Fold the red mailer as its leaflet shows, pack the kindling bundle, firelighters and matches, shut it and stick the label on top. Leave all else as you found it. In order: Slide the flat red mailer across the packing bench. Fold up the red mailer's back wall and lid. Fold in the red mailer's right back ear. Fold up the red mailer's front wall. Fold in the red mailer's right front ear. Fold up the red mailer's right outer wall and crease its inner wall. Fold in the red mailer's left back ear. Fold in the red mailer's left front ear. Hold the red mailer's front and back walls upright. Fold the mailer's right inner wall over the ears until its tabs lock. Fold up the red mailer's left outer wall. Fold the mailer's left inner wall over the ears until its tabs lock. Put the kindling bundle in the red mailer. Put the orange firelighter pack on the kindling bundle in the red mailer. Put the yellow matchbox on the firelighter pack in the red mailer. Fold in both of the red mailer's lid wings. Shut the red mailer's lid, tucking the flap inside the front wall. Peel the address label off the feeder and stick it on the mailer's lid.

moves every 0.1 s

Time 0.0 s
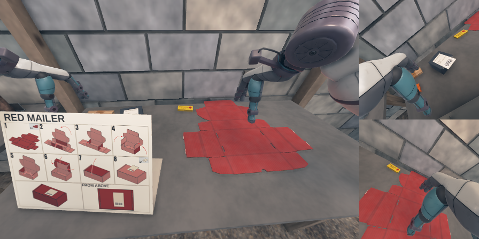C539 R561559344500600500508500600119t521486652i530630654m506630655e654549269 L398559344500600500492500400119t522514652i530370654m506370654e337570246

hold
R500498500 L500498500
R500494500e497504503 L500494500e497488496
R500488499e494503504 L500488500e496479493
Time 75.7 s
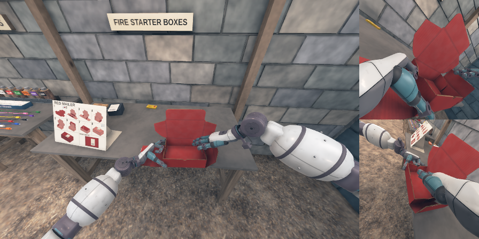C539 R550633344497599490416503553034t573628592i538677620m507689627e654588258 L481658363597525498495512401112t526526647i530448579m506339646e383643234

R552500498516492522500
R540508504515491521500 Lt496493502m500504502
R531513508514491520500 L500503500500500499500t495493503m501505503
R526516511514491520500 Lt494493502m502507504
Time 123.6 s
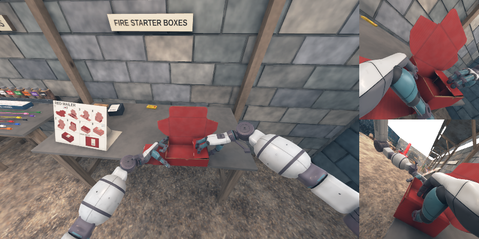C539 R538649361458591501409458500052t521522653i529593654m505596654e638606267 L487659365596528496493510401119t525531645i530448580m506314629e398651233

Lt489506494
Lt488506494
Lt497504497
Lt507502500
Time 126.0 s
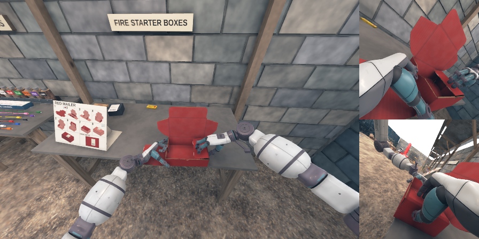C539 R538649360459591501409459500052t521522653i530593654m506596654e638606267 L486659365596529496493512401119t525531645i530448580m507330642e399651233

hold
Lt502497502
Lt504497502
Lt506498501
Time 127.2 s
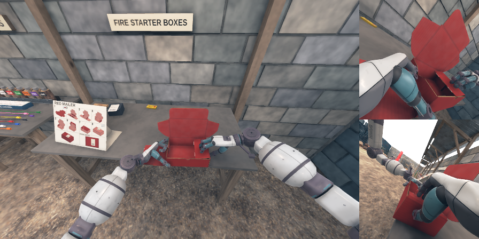C539 R541648359443582503418443505047t521525653i530592655m506592654e639611260 L487659365596529496493511401117t529530645i530448580m507336646e398651233

R515501499501502507500i500502500e503504488 Lm500505503
R516501499500502505500e505501490 Lt502497501m500506503
R514501499500502503500 Lt503496502m500506503
Lt503495502m500507504
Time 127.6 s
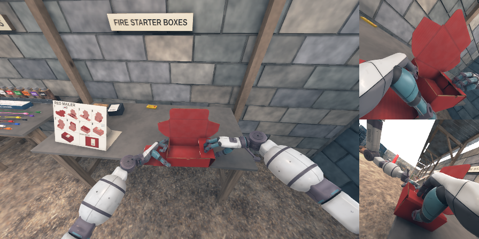C539 R547648359438578505422437506050t522523654i530593654m506594655e640612255 L487659365596529496493511401114t531528646i530448580m508338647e398651233

Lt502495502m499507504
Lm500508504
R502500500m500500499 L500500500500500500500
R507498499500500502500
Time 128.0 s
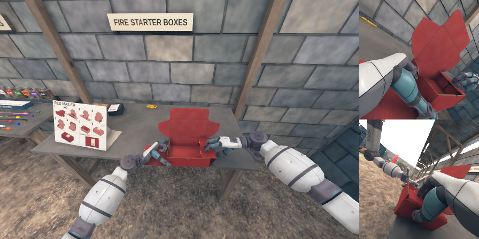C539 R547648359438578505422437506050t522523654i530593654m506594655e641612255 L487659365596529496493511401112t533527647i530448580m508339648e399651232

R508497499
R504499499
hold
hold
hold
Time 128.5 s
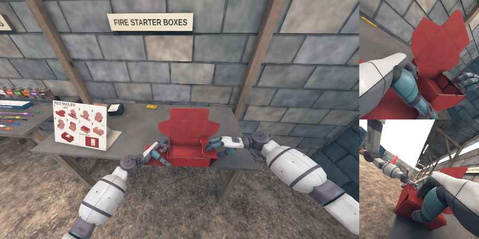C539 R549647359436577506423436506050t522522654i530593654m506593654e641612254 L487658365596529496493511401112t533527647i530448580m507340648e398651232

hold
R500500498
hold
hold
hold
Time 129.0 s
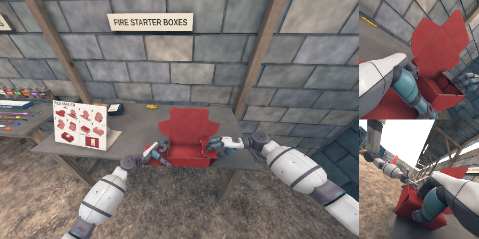C539 R549647358436577506423436506050t522522654i530593654m506593654e641612254 L487658365596529496493511401112t533527647i530448580m507340648e398651233

R501502500500500502500 L500502500
R500504499 L500503500501500500500
R496503499 L500504500502500500500
R492500500500499500500 L500504500502500500500
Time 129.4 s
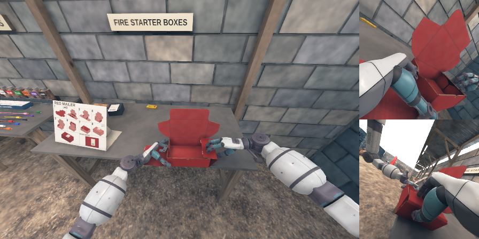C539 R549648358435576506425435506051t522522654i530593654m506593654e640614253 L487659365596529497493513401112t533527647i530448580m508340648e399652232

R490500501500499498500 L500504500t501497501
R489500501500498497500t500501499 L500504500501500500500t502497501
R490500501499499496500
R490502501499499495500
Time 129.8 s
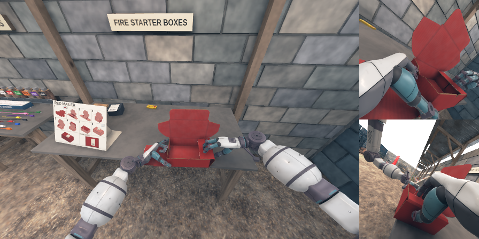C539 R545648358438578504422438505052t521521653i530593654m506593654e640613256 L487660365596529498493515401112t537527646i530448580m509340648e401652232

R491502500500500495500m500500501
R491503500500500496500t500504500 L501502500
Rt500504500
Rt500505500
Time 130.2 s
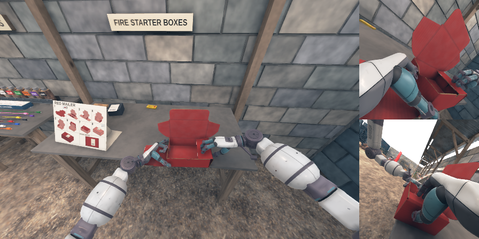C539 R543648358443582504418443505052t521520653i530593654m506594655e640612258 L487660365596529498493515401112t537527646i530448580m509339648e401652232

hold
Rt500505500
Rt500505500
Rt500506500
R497501500500500500500
R494502498500500498500e502496502
R490504497500500496500
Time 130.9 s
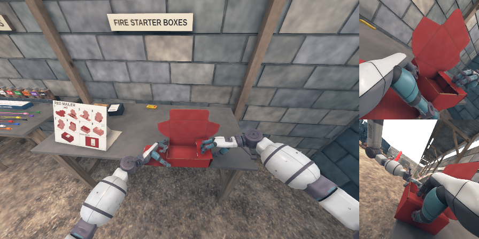C539 R542649358444583504417444505052t521521653i530593654m506594655e640611258 L486660365596529498493515401112t537527646i530448580m509339648e400652232

R490506497499499493500t501507500
R491506498499498489500t502507500
R492506499499498486500
R493507500498499485500t503508500
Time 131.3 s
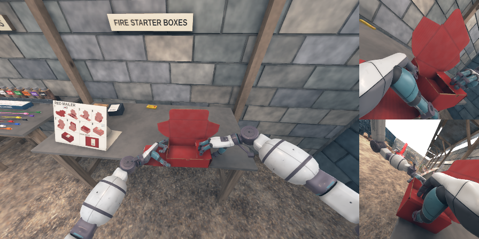C539 R540650357458591503409458504051t519522653i530593654m506594655e641606262 L486660365596529497492515401112t537527646i530448580m509339648e400652232

R495507500498500485500
R496506500499499486500t504507499m500500499
R495506499499499486500e499486516
R495507499499499486500e497487517
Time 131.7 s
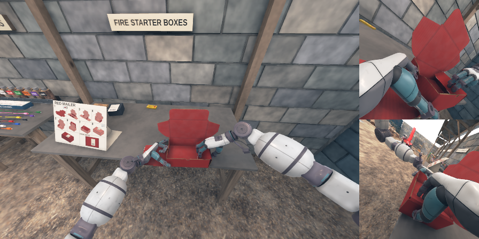C539 R540653357479598501402479504049t521524653i530593654m506594654e641600269 L486660365596529497492515401112t537527646i530448580m509339648e401652232

R496508499499498485500m500499500e495489518
R496510499499498485500t503505500e493492518
R498510499499499490500t502505500
Rt502505500m500497501
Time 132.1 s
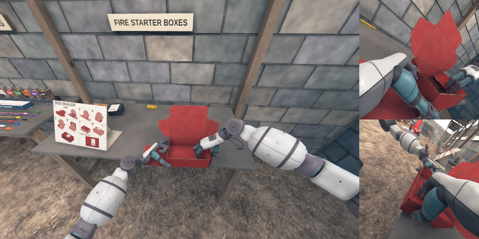C539 R539654358496600501400496502051t522522653i530593654m506595653e640596275 L487660365596529497492515401113t537527646i530448580m509339647e401652232

hold
Rm501496502
R502508499498500499500
R503504498499501507500t501506499i501500501
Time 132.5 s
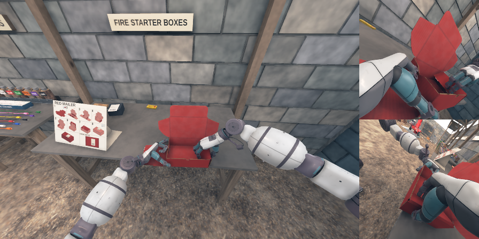C539 R539653358495600501400495501051t522522654i530593654m506595654e640596275 L486660365596529497492515401113t537527646i530448580m509339647e401652232

R503499498499502516500
R504496498499501519500t501507499
R503494500500500519500m500496500
R502494500501500516500i499500499m499500499
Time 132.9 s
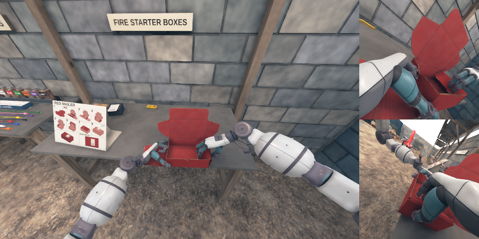C539 R539651357471596501404471502050t522522653i531593655m506591655e641602267 L486660365596529497492515401113t537527646i530448580m509339648e400652232

R502496500501501513500m499502499
R501498500500501508500t500508499
hold
hold
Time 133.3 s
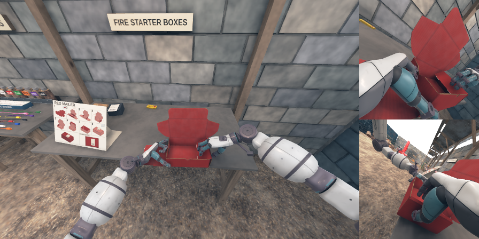C539 R540650357460592502408460503051t522522653i530593654m506593654e642605263 L486660365596529497492515401113t537527646i530448580m509339648e400652232

Rt500508499
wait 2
R495505501499500492500e500490510
R493509501499499483500t500509499e499483519
R493508501499499480500e497482522
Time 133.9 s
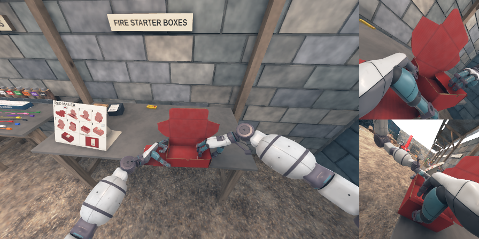C539 R539652357471596501404471503051t521522653i530593654m506593654e641601267 L486660365596529497492515401112t536527646i530448580m508339648e400652232

R493509500499500481500e496485521
R494508500499499483500
R495509500499498486500
R497508500500498492500
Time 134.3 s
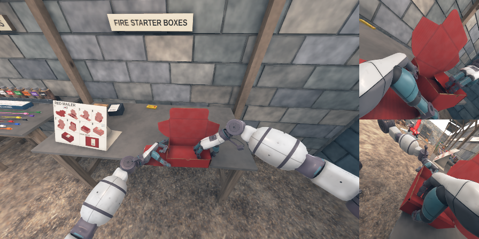C539 R539654357495600500400495502051t522522653i530593654m505595654e639596276 L486660365596529497492515401112t537527646i530448580m509339648e401652232

hold
R500507499499500499500m501498501
hold
R500506499t500510499i501500501m501497501
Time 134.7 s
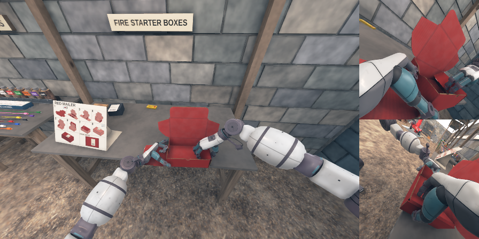C539 R539654357497600501400497501052t522522653i529593654m506595654e639596276 L486660365596529497492515401112t537527646i530448580m509339648e401652232

R503503499499501505500
R506499498499502511500
R507497498500502512500i500499500m500495500
R505496499500501509500
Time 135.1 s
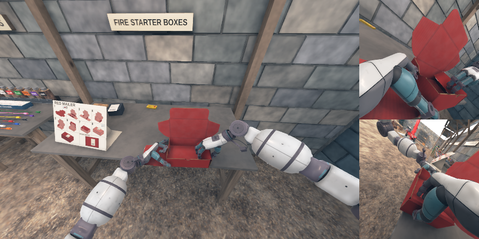C539 R540653357485599501401485503048t521525653i530594655m506594655e641598271 L486660365596529497492515401112t537527646i530448580m509339648e400652232

Rm500496499
R500500500t501505499
R499504500500500495500t501504500
R498508500500500491500
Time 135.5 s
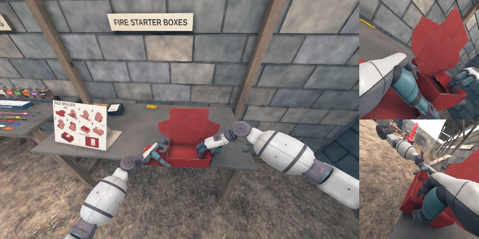C539 R540653357484599501401484503046t521526653i530593655m506592655e642598270 L487660365596529497492515401112t537527646i530448580m509340648e401652232

R497509500499499488500t501503500
R497510500499499488500m500499500
R499510499499499492500t501502499m500499500
R501509499
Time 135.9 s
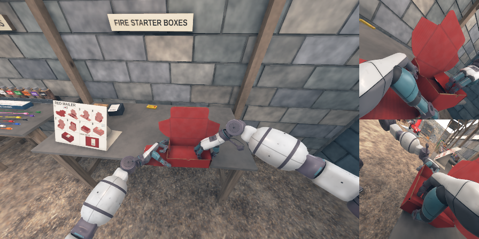C539 R540654357497600501400497502049t522524653i530593655m506593654e640596275 L487660365596529497492515401112t537527646i530448580m509339648e401652232

hold
Rt500503500m500498501
Rt500506500i500496499m500499501
R501508498498500497500i500495499
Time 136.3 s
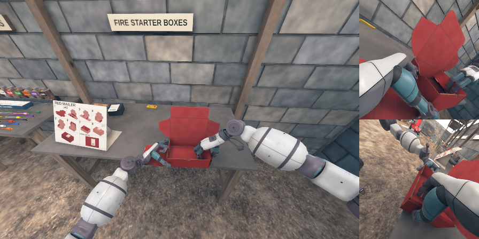C539 R540654357497600501400497502049t522524653i530593655m506594654e640596275 L487660365596529497492515401112t537527646i530448580m509339648e401652232

R501509497498500496500
R501511497e499498503
R502513497
R504515498
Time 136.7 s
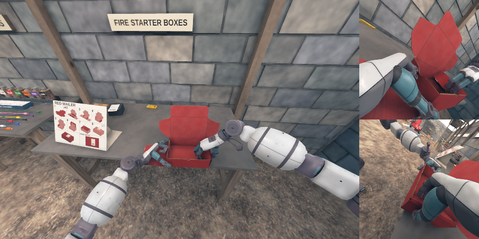C539 R540655357498600501400498502048t521524653i530591654m506595654e640595276 L487660365596529497492515401112t537527646i530448580m509339648e401652232

R505516498
R506517498
R506515498t500503499i500497500
R506514499
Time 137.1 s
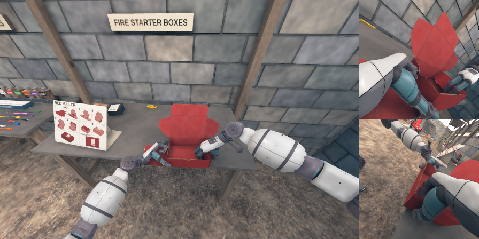C539 R541659356499600500400499502042t522529653i530591654m506593654e640596275 L487660365596529497492515401113t537527646i530448580m509339648e401652232

R507514499i500496500
R507511499i500497500
R505505500t500502500i500497500m500498500
R504502500t500503500i500497500
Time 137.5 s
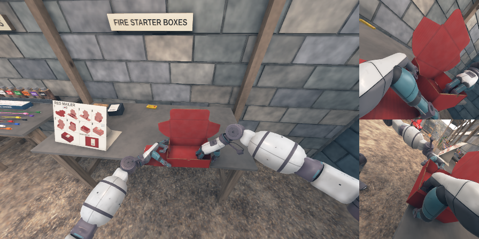C539 R543662356500600500400500502039t521531652i530588654m506592654e640597273 L487660365596529497493515401112t537527646i530448580m509340648e401652232

R504502500t500504500i500496500m500498500
R504501500t500505499i500495499m500497499
R503501500t500505499i500494499m500497499
R502500500t501506499i500494499m500496499
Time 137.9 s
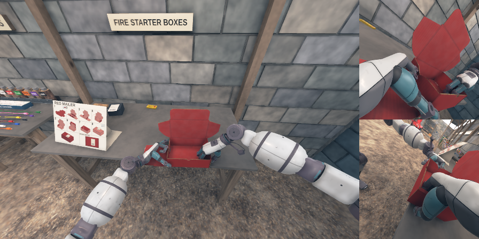C539 R544663356500600500400500502030t522536652i530584654m506589654e640597273 L487660365596529498493515401112t537527646i530448580m509340648e401652232

Rt501505499i500494499
Rt500505499i500494499m500497500
Rt500505499i500494499m500497500 L500500500500500500500
Rt500505499i500494499m500497500
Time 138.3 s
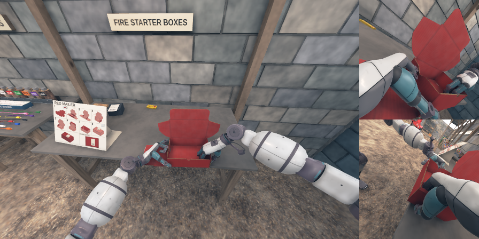C539 R545663356500600500400500502020t522542650i530580653m506585653e640597273 L487660365596529498493515401112t537527646i530448580m508340648e401652231

Rt500505499i500494499m500497500
Rt500506499i500493499m500497500
Rt500506499i500493499m500496500
Rt501507498i500493498m500496499
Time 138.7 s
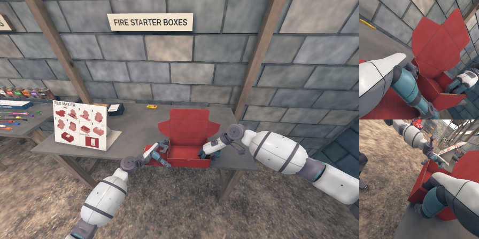C539 R545663356500600500400500502012t522546650i530575653m506581653e640597273 L487660365596529498493515401112t537527646i530448580m508340648e401652231

Rt501509498i500493498m500496499
R500501501t501510497i500493498m500496499
R500501502t501510497
Rt501511497i500492498m500497500
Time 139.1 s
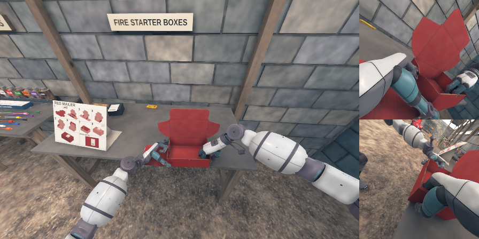C539 R545663356500600500400500502006t523548650i530573653m506576652e640597273 L487660365596529498493515401112t537527646i530448580m508340648e401652231

Rt501512496i500491497m500497499
Rt501513496i499490497m500497500
Rt501515495i499488496m500497499
Rt501516494
Rt501517494i500486496m500496499
Rt502518493i500486495
Rt502520493i500485495m500495499
Rt502522491i500484494m500495498
Rt502523491i499483494m500494498
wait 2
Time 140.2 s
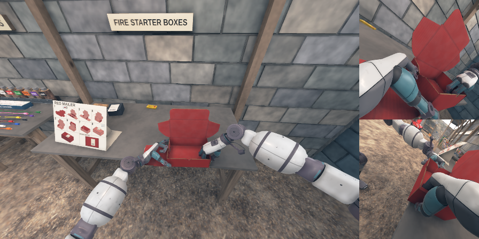C539 R545663356500600500400500502004t522548651i529572654m506573653e640597273 L487660365596529498493515401112t537527646i530448580m508340648e401652231

R500500501
hold
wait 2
Lt500505498m500485490
Lt500508496m501485490
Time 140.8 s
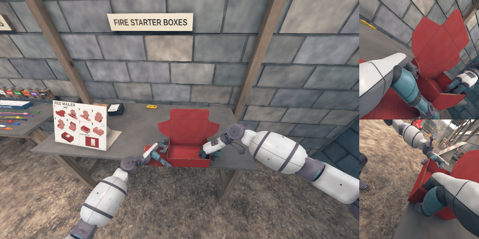C539 R545663356500600500400500502004t522548651i529572654m506573653e640597273 L487660365596529498493515401114t537527646i530448580m508337647e401652231

Lt501508496m501485490
Lt499506497m500486488
Lt496504498m499490491
Lt494503498m498492493
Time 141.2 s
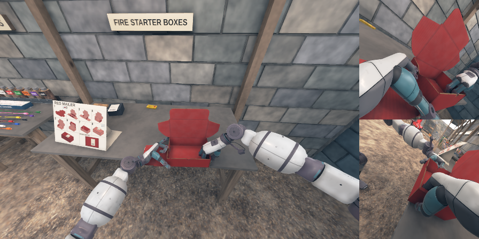C539 R545663356500600500400500502004t522549651i529572654m506573653e640597273 L487660365596529498493515401119t536536642i530448580m508317631e401652231

Lt495502499m498496496
Lt496502499m499497497
Lm500497497
hold
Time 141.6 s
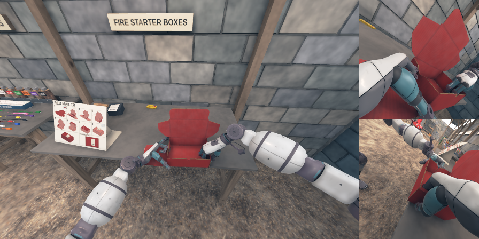C539 R545663356500600500400500502004t522549651i529572654m506573653e640597273 L487660365596529498493515401119t530537642i530448580m506313627e401652231

Lm500498499
hold
hold
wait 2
L500499499
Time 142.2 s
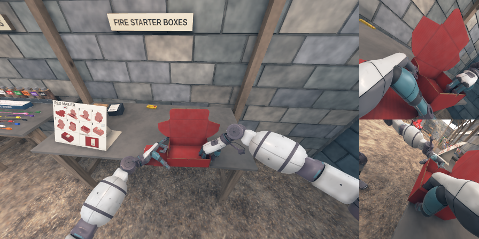C539 R545663356500600500400500502004t522549651i529572654m506573653e640597273 L487660365596529498493515401119t530537642i530448580m507310626e401652231

hold
hold
hold
L488496498
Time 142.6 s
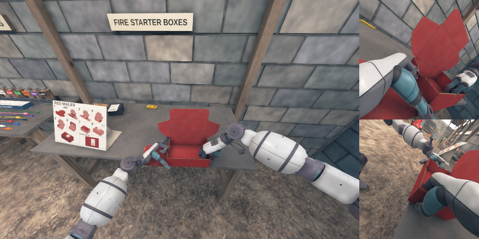C539 R545663356500600500400500502004t522549651i529572654m506573653e640597273 L487660364596529498493515401119t530537642i530448580m507310626e401652231

L475492495
L463489494501501501500
L458489495502503502500
L454487497507510508500
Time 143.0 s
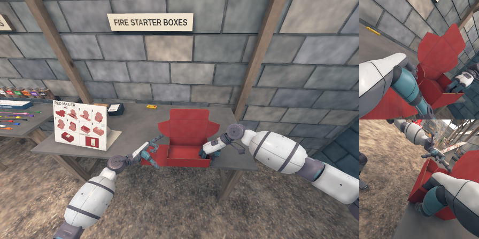C539 R545663356500600500400500502004t522549651i529572654m506573653e640597273 L471656362594532495489517402119t530537642i530448580m507310626e393649228

R500500500 L454486497513518515500
L455485498517522519500
L458487497518524520500
L461486497519525521500
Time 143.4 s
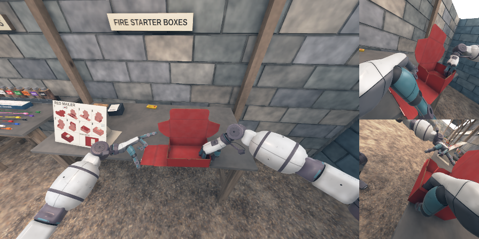C539 R545663356500600500400500502004t522549651i529572654m506573653e640597273 L452651359578560480454532417119t530537642i530448580m506310626e379638238

L464486497519526521500
L469487498518526521500
L475488499518525521500
L481488499519525522500
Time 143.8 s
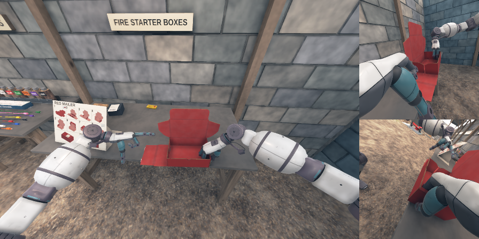C539 R545663356500600500400500502004t522549651i529572654m506573653e640597273 L439647358551583477423532445119t530537642i530448580m506310626e368626251

L486488500519525522500
L489488500519524521500
L490490500517523520500
L493494500510514513500
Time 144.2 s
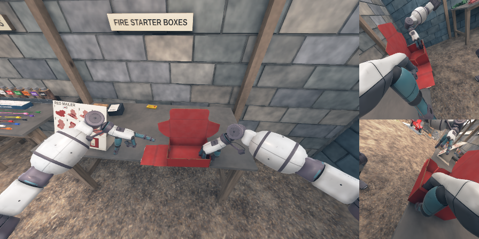C539 R545663356500600500400500502004t522549651i529572654m506573653e640597273 L431643358513599492402512487119t530537642i530448580m507310626e362615260

L497497500503505505500
hold
L500500500
Lt523484505i500501518
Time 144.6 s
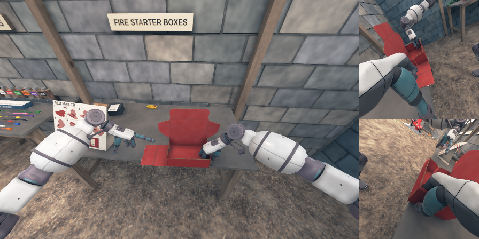C539 R545663356500600500400500502004t522549651i529572654m506573653e640597273 L431643358511599493401510488119t530537642i530448580m506310626e362614261

Lt562441501i502473558
Lt573394479i506412561
Lt537367452i507375519
Lt484386449
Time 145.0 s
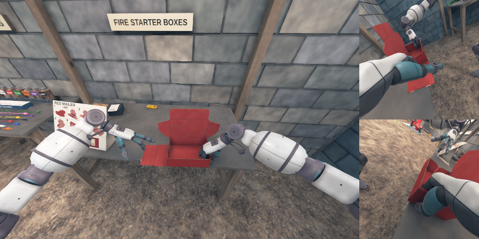C539 R545663356500600500400500502004t522549651i529572654m506573653e640597273 L431643358511599493401510488068t608418614i536348640m506310626e362614261

Lt465432466i502454474
Rt502523490i500482493 Lt476476489i501489489
Lt489494499i500496496
Lt495498501
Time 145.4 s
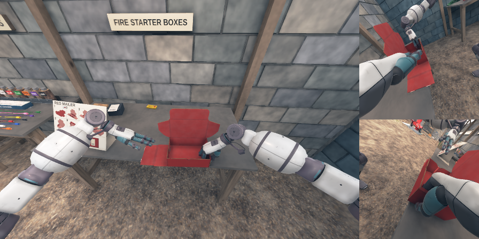C539 R545663356500600500400500502004t522549651i529572654m506573653e640597273 L431643358511599493401510488036t576374592i538324621m506310626e362614261

Lt503504501i500499499
Lt504501497
Lt504501498
Lt504501499
